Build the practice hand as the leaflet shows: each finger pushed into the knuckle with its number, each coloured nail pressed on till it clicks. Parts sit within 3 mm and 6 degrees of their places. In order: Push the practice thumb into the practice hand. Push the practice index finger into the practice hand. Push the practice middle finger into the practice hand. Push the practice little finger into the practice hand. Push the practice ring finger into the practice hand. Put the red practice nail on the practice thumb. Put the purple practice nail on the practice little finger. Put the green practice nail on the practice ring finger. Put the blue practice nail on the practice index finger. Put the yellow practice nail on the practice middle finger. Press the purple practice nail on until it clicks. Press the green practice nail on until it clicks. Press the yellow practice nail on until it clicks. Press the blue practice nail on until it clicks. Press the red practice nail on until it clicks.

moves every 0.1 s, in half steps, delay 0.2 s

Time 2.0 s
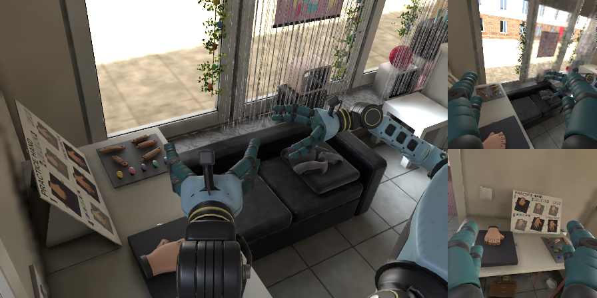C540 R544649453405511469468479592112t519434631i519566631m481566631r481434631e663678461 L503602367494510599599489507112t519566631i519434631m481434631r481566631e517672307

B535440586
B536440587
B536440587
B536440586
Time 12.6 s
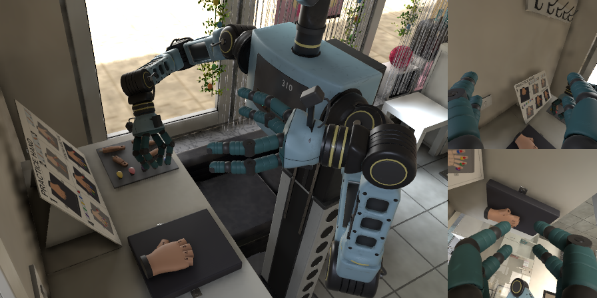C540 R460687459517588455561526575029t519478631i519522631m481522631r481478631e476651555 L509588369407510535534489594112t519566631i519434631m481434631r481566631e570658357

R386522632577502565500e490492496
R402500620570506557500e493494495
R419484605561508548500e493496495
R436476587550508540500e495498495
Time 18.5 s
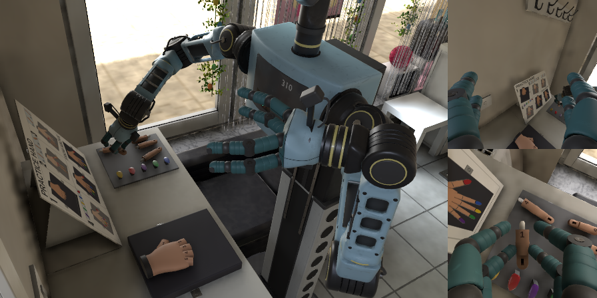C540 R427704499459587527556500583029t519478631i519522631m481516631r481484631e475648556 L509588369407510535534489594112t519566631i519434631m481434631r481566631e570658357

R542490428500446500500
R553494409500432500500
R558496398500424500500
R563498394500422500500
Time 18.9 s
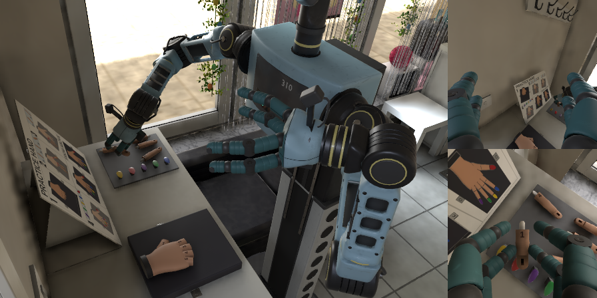C540 R432701488454587516532500595029t519478631i519522631m481516631r481484631e474649554 L509588369407510535534489594112t519566631i519434631m481434631r481566631e570658357

R565500393498420500500
R569500393498418500500
R571500394498416500500
R575498392498416500500
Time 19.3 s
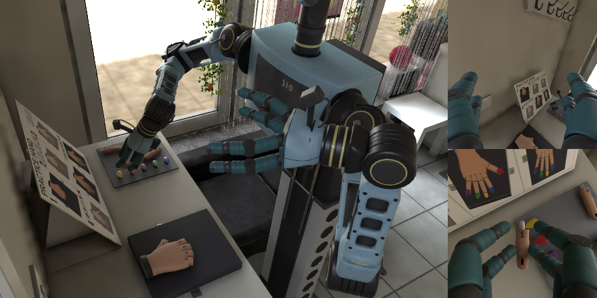C540 R442701470451587494487499599029t519478631i519522631m481516631r481484631e473653550 L509588369407510535534489594112t519566631i519434631m481434631r481566631e570658357

R577498395498416500500
R579498395498416500500
R583500397498416500500
R584500400498416498500
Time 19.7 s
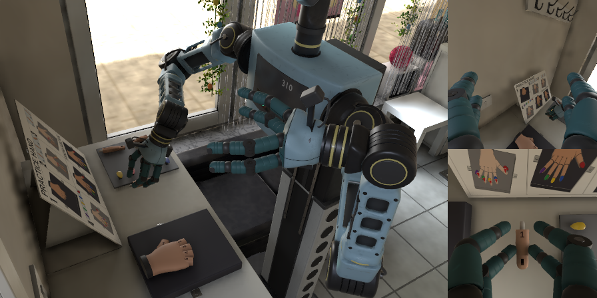C540 R455701451460587472442499582029t519478631i519522631m481516631r481484631e472657543 L509588369407510535534489594112t519566631i519434631m481434631r481566631e570658357

R584500402498416498500
R583500406498418498500
R573510418498430500500
R559520432498444500500
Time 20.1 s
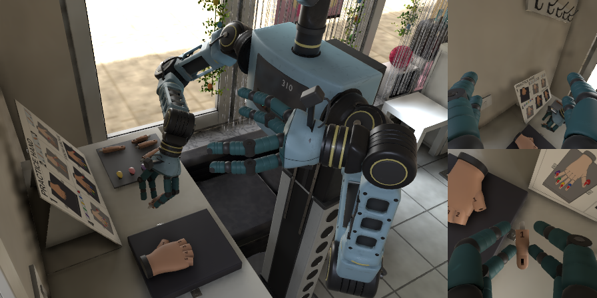C540 R469701434478588457411500545029t519478631i519522631m481516631r481484631e469661533 L509588369407510534533489594112t519566631i519434631m481434631r481566631e570658357

R537536455498464500500
R518548474
R506548489
R501538494
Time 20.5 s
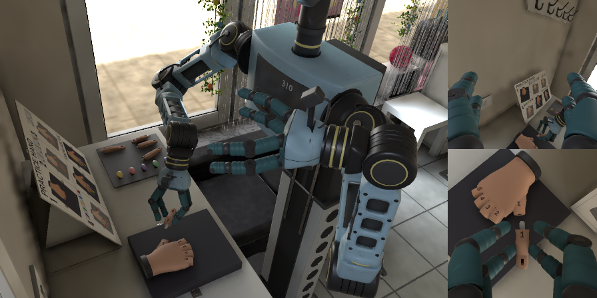C540 R477706424489587453402500522029t519478631i519522631m481516631r481484631e469663526 L509588368407510535534489594112t519566631i519434631m481434631r481566631e570658357

R500524498
hold
hold
R502500502500498500500
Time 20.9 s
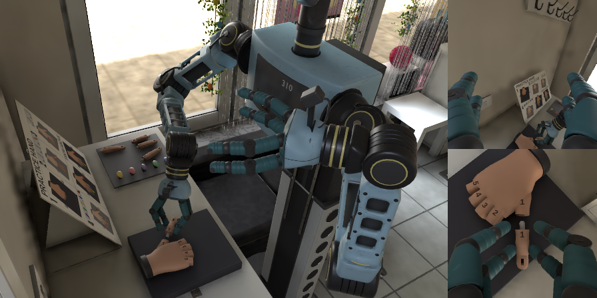C540 R477712423490587452402500521029t519478631i519522631m481516631r481484631e470664525 L509588369407510535534489594112t519566631i519434631m481434631r481566631e570658357

hold
hold
R500498502
R500500500
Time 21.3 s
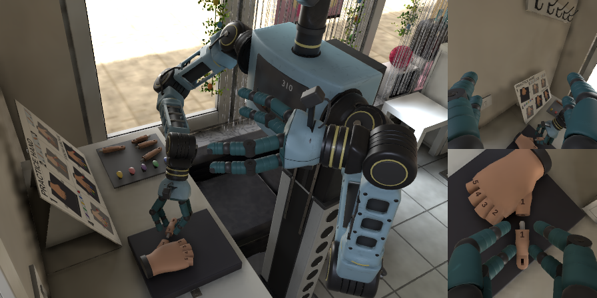C540 R477712423490587452402500520029t519478631i519522631m481516631r481484631e470664525 L509588369407510535534489594112t519566631i519434631m481434631r481566631e570658357

R499502496500502500500
R497504491
R496504487
R496502485
R497500483
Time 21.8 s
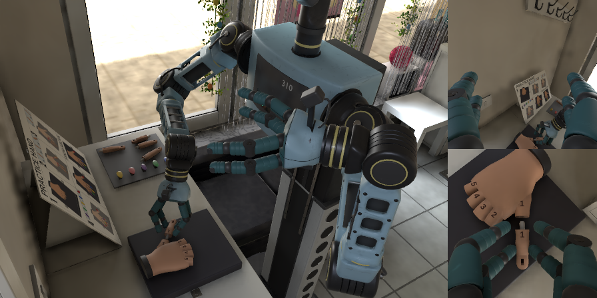C540 R477712422490587452402500521029t519478631i519522631m481516631r481484631e470665524 L509588369407510535534489594112t519566631i519434631m481434631r481566631e570658357

R498498484
R499498482
R498498486
hold
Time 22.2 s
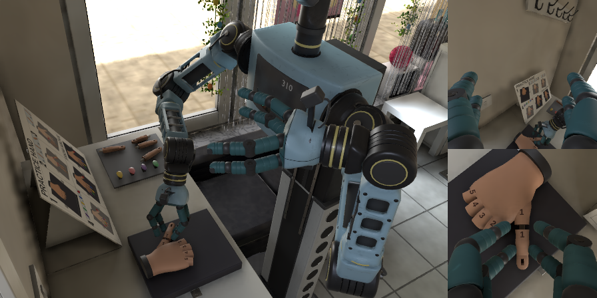C540 R476713419490587453402500521029t519478631i519522631m481516631r481484631e470665521 L509588369407510535534489594112t519566631i519434631m481434631r481566631e570658357

hold
hold
R500500500
hold
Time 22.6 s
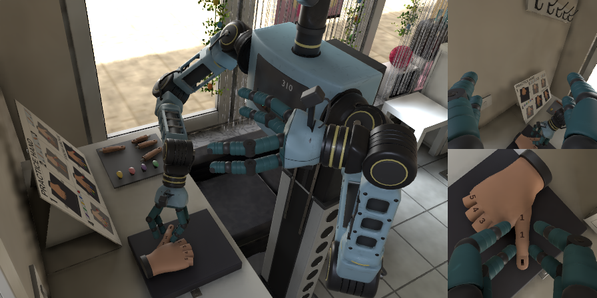C540 R476712418490587452402500521028t519478631i519522631m481516630r481484631e470666519 L509588369407510535534489594112t519566631i519434631m481434631r481566631e570658357

Rm500504500r500498500
Rm500505500r500497500
Rr500496500
Rm500503500r500498500
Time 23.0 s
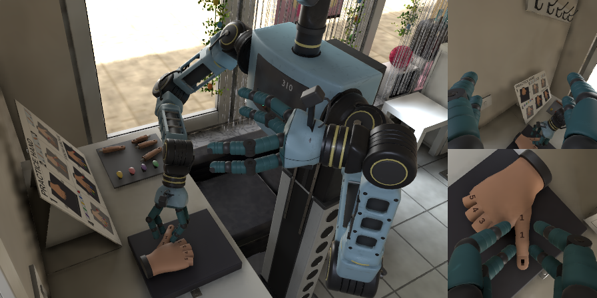C540 R476713417490587452402500521028t519478631i519522631m481518631r481483631e470666519 L509588369407510535534489594112t519566631i519434631m481434631r481566631e570658357

Rm500500499r500501500
Rm500499500
Rm500498500
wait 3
R501484506t500501500i500499500m500503501r500496501
R502468510
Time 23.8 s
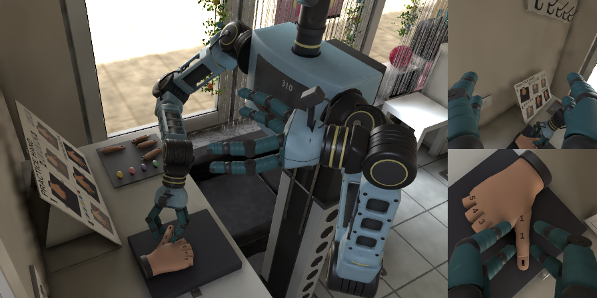C540 R476713417490587452402500521028t519478631i519522631m481518630r481483631e470666519 L509588369407510535534489594112t519566631i519434631m481434631r481566631e570658357

R503444519r500497500e492488511
R498432528500502500500
R470444550500510500500
R438468573500520500500
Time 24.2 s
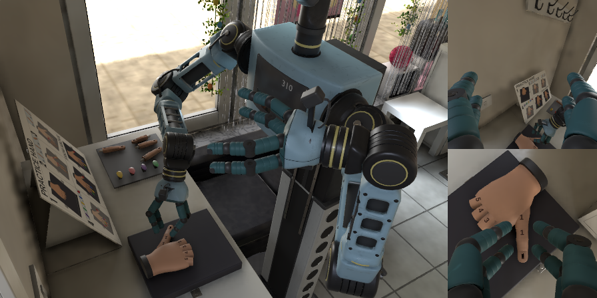C540 R476705420490587452402500521026t519479631i519522631m481521631r481479631e469664521 L509588368407509535534489594112t519566631i519434631m481434631r481566631e570658357

R412488596500526500500
R404498609500530500500
R405500619502532500500
R412500624502534500500
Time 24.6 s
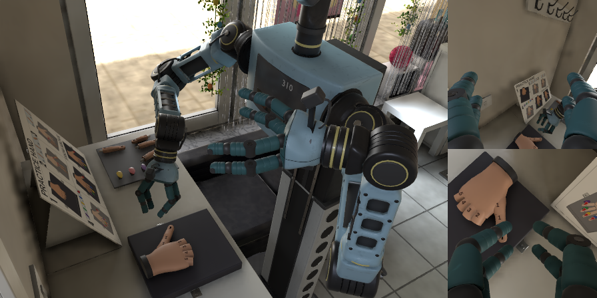C540 R463701433484587454406500534026t519479631i519521631m481521631r481479631e468657535 L509588369407509535534489594112t519566631i519434631m481434631r481566631e570658358

R423500632502534500500
R434500638502534500500
R449500644502532500500
R461498648502532500500
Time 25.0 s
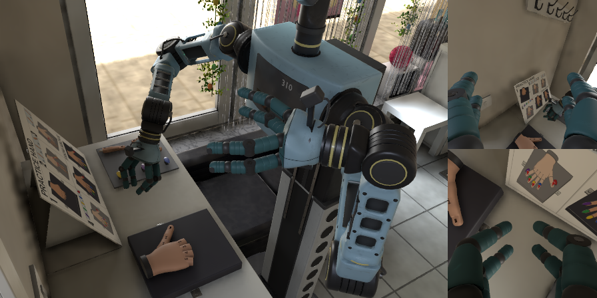C540 R449701455475587458414500551026t519479631i519521631m481521631r481479631e471644554 L509588369407509535534489594112t519566631i519434631m481434631r481566631e570658358

R473498650502532500500
R485498651500530500500
R495500653500530500500
R503500652502528498500
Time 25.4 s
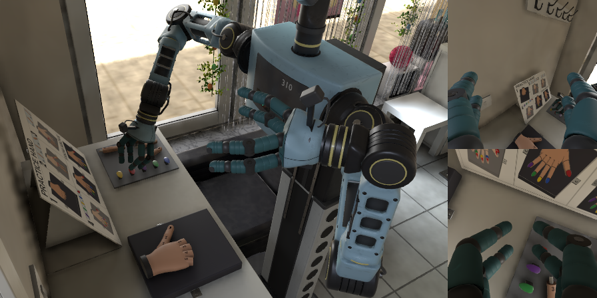C540 R443701480468587464425500567026t519479631i519521631m481521631r481479631e479622568 L509588369407509535534489594112t519566631i519434631m481434631r481566631e570658358

R509498653502528498500
R513500650502526498500
R515506636502524498500
R516514616500520498500e558468515
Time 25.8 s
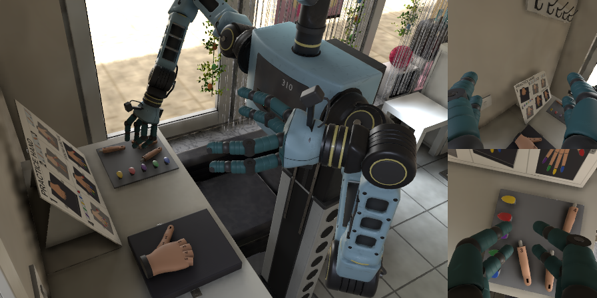C540 R443701506463588470437500578026t519479631i519521631m481521631r481479631e489599571 L509588369407509535534489594112t519566631i519434631m481434631r481566631e570658358

R510526576e539504520
R506534539502506500500e519532519
R504528513
R502516502
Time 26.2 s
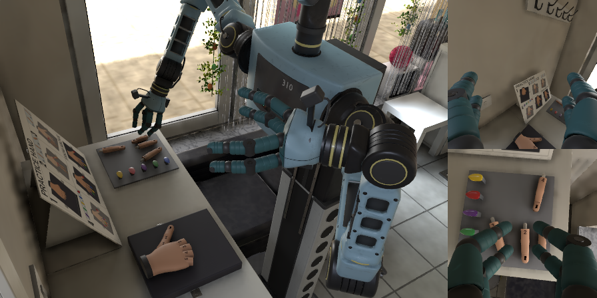C540 R445705521461588473444501583026t519479631i519521631m481521631r481479631e496597573 L509588369407510535534489594112t519566631i519434631m481434631r481566631e570658357

hold
hold
hold
hold
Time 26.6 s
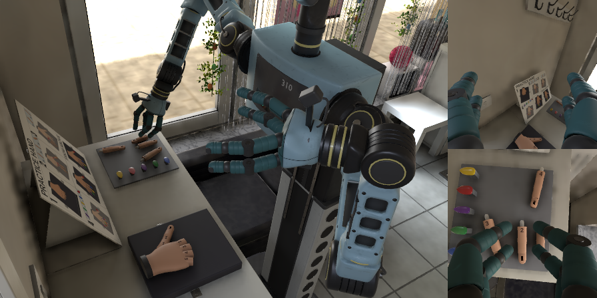C540 R445707521460588474444500583026t519479631i519521631m481521631r481479631e496599574 L509588369407510535534489594112t519566631i519434631m481434631r481566631e570658357

R513510506t500502499i500497499m500497499r500503499
R521522511t500507498i500490497m500490497r500509497e514522512
R521540511t500502499i500496499m500496499r500503499e512542516
R515552506t500506498i500491497m500491497r500509497e504556515
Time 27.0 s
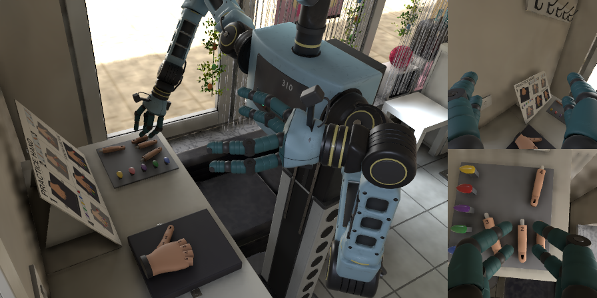C540 R446708522460588474444500583021t519482630i519518630m481518630r481482630e497600575 L509588369407510535534489594112t519566631i519434631m481434631r481566631e570658357

R510552504t500498502i500503502m500503502r500497502e495552509
R504542501t500498502i500504502m500504502e493542505
R502524500
hold
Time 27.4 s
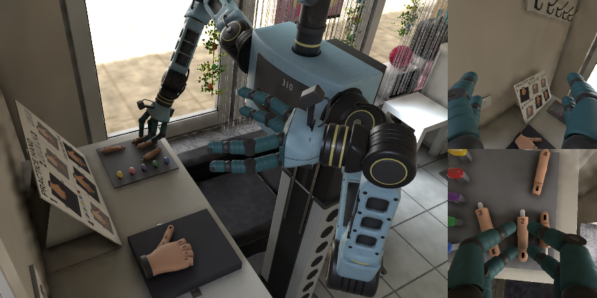C540 R448717523460588474444500583017t519483631i519516630m481516630r481484630e497609577 L509588369407510535534489594112t519566631i519434631m481434631r481566631e570658357

R504502501
hold
hold
hold
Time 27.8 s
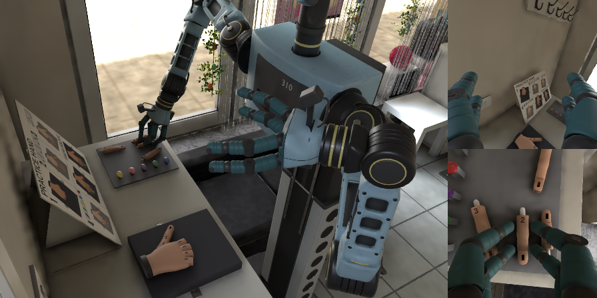C540 R448718523460588474444500583020t519482632i519519631m481518631r481482631e497610577 L509588369407510535534489594112t519566631i519434631m481434631r481566631e570658357

Rm500492498r500508498
hold
Rm500492498r500508498
Rm500492497r500508497
Rm500491497r500508497
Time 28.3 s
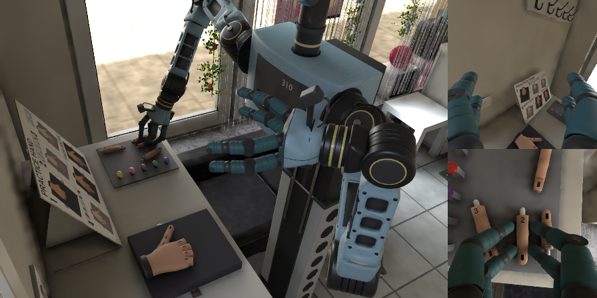C540 R448718523460588474444500583020t519482632i519519631m481514630r481486630e497610577 L509588369407510535534489594112t519566631i519434631m481434631r481566631e570658357

Rr500508497
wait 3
R502488500
R502474500
R502454500e526472504
R504442501
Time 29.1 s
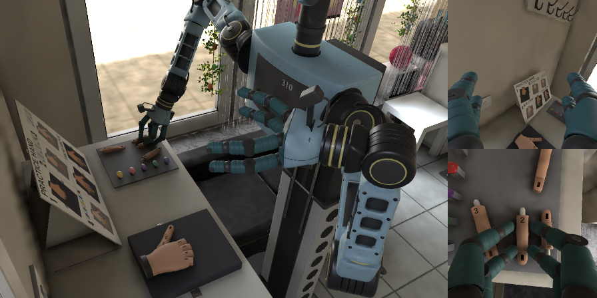C540 R448717523460588474444500583020t519482632i519519631m481514630r481486630e498609577 L509588369407510535534489594112t519566631i519434631m481434631r481566631e570658357

R502442500
R502452500
R502470498
hold
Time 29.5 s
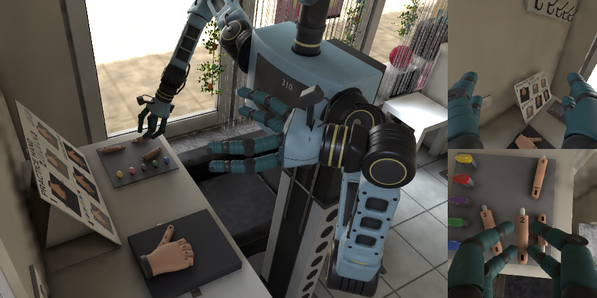C540 R448708523460588474444500583021t519482632i519519631m481514630r481486630e502602577 L509588369407510535534489594112t519566631i519434631m481434631r481566631e570658358

R502494500
hold
hold
hold
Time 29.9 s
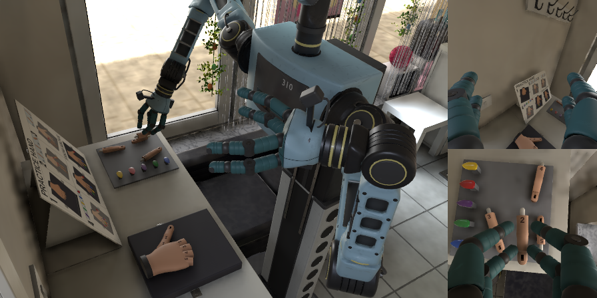C540 R448706523461588474444500583021t519482632i519519631m481514630r481486630e503601577 L509588369407510535534489594112t519566631i519434631m481434631r481566631e570658358

R500484498
R500470490
R495470457
R490480420
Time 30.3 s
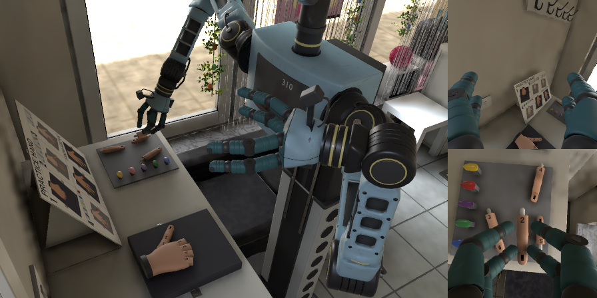C540 R448704523460588474444500583021t519482632i519519631m481514630r481486630e503599577 L509588369407510535534489594112t519566631i519434631m481434631r481566631e570658358

R484490380498498500500
R481496359
R483496346498496502500
R488498342500496502500
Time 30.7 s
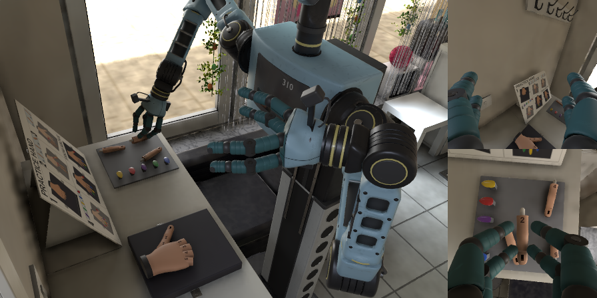C540 R445701506461588473444500583021t519482632i519519631m481514630r481486630e494608576 L509588369407510535534489594112t519566631i519434631m481434631r481566631e570658358

R498496340500496502500
R513496340
R526496342500496502500
R544496347
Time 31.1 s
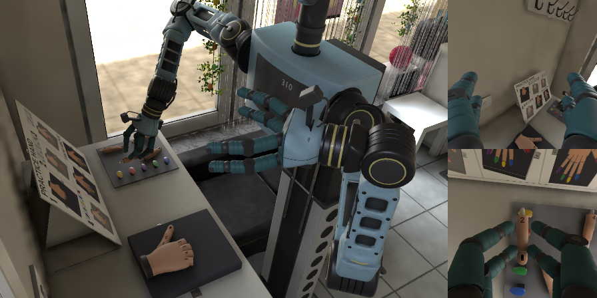C540 R444702479461588473442500582021t519482632i519519631m481514630r481486630e476625565 L509588369407510534533489594112t519566631i519434631m481434631r481566631e570658358

R563498354498496500500e432586374
R582496363498496500500e446578368
R600498376498494500500e462572367
R616498390e476568365
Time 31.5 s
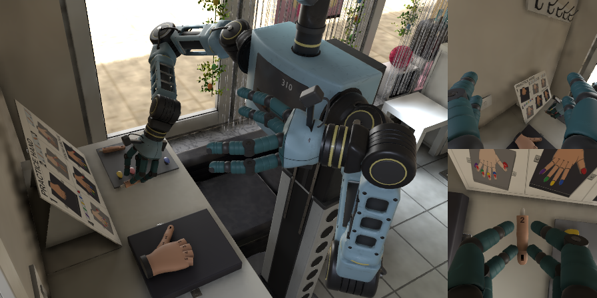C540 R452701454462588472441500580021t519482632i519519631m481514630r481486630e463641544 L509588369407510534533489594112t519566631i519434631m481434631r481566631e570658357

R628498404500494500500
R636498416
R643498425498496500500e512544360
R644500431498496500500e511514350
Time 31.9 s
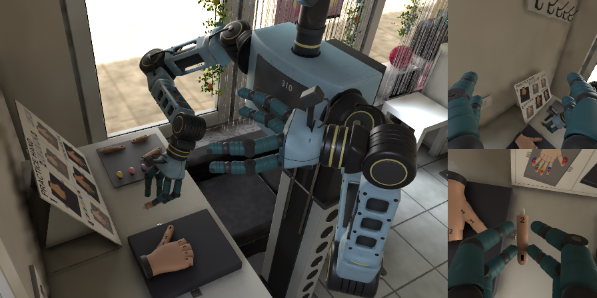C540 R473701436463588471438500579021t519482632i519519631m481514630r481486630e461652521 L509588369407510534533489594112t519566631i519434631m481434631r481566631e570658357

R632508442e509486352
R613522453500496500500e511470366
R571540471e508470406
R535552485e504476446
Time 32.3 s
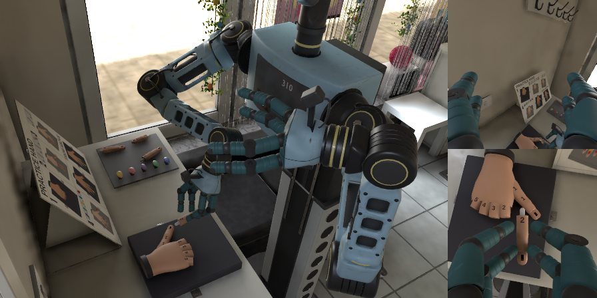C540 R495703425463588470437500578021t519482632i519519631m481514630r481486630e463653497 L509588368407510534533489594112t519566631i519434631m481434631r481566631e570658357

R507552495e501488480
R498540500
R496524501
hold
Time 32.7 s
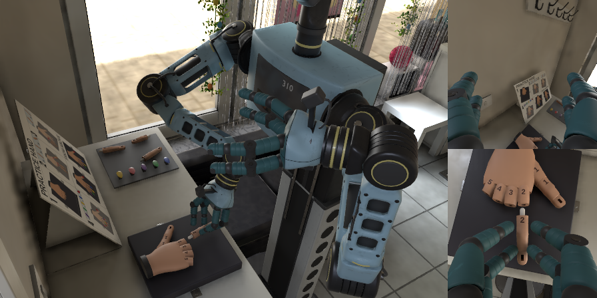C540 R499711423463588470437500577021t519482632i519519631m481514630r481486630e463650490 L509588369407510535534489594112t519566631i519434631m481434631r481566631e570658357

hold
hold
hold
hold
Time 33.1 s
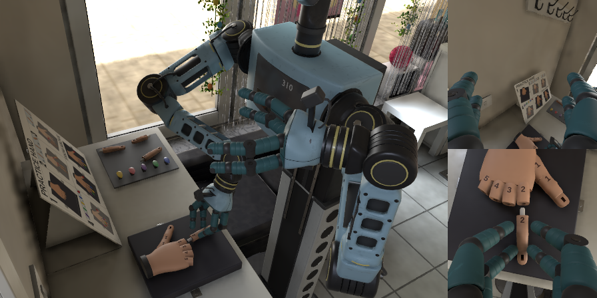C540 R499713423463588470436500577021t519482632i519519631m481514630r481486630e464650490 L509588368407509535534489594112t519566631i519434631m481434631r481566631e570658358

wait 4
R494498499
R488498496
R485498494
R485500492
R483500489
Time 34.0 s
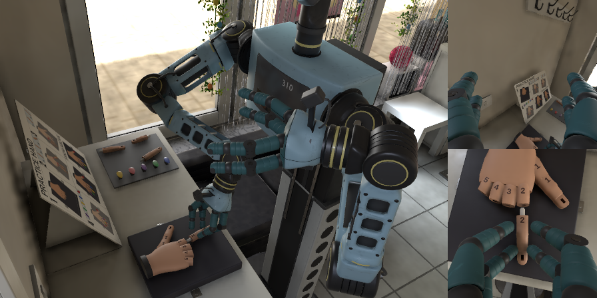C540 R498712422463588470436500577021t519482632i519519631m481514630r481486630e463650490 L509588368407509535534489594112t519566631i519434631m481434631r481566631e570658358

R483500489
hold
hold
R498498502
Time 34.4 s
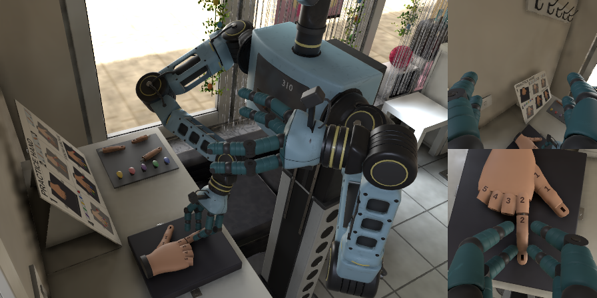C540 R495713420463588470436500577021t519482632i519519631m481514630r481486630e463649490 L509588368407509535534489594112t519566631i519434631m481434631r481566631e570658358

hold
hold
hold
Rm500505500r500495500
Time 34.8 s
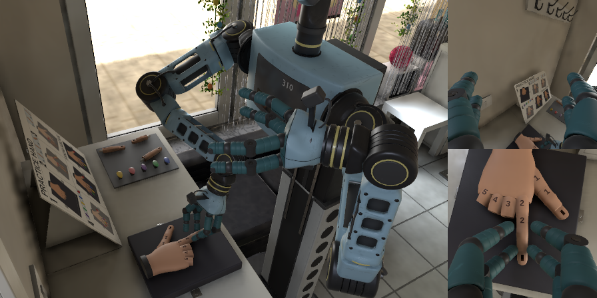C540 R495712420463588470436500577021t519482632i519519631m481514630r481486630e463649490 L510588369407509535534489594112t519566631i519434631m481434631r481566631e570658358

Rm500504499r500496499
Rm500504499r500496499
Rm500502500r500498500
Rm500500501r500500501
Rr500501501
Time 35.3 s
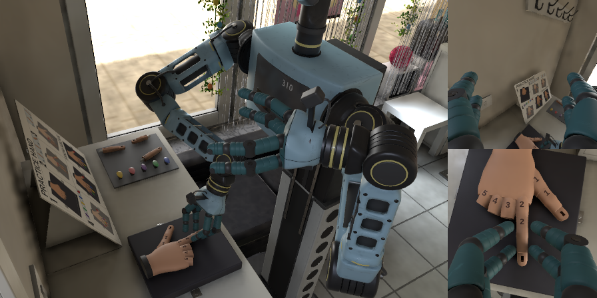C540 R494712420463588470436500577021t519482632i519519631m481517630r481482629e463649490 L509588368407510535534489594112t519566631i519434631m481434631r481566631e570658358

Rm500499501
Rr500501501
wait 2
R503486505t500497500i500503500m500505500r500496500
R507468507
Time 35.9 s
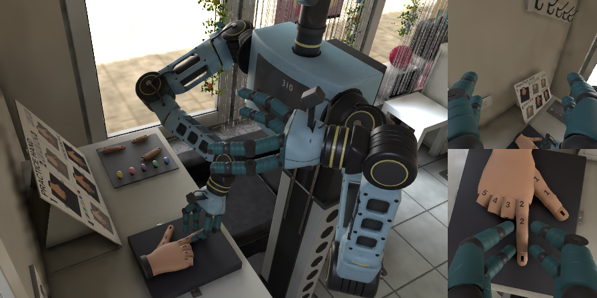C540 R494712420463588470436500577021t519482632i519519631m481517631r481483631e463649490 L509588368407509535534489594112t519566631i519434631m481434631r481566631e570658358

R510444514m500504500r500496500
R505432519
R467444533500498500500
R424468547500496500500
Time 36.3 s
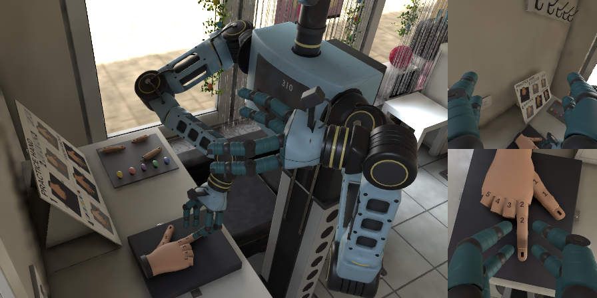C540 R495707421464588469436500577026t519479632i519521631m481521631r481479631e461646491 L509588368407509535534489594112t519566631i519434631m481434631r481566631e570658358

R387488563500494500500
R373498573500492500500
R372498583500492500500
R376498592500492502500
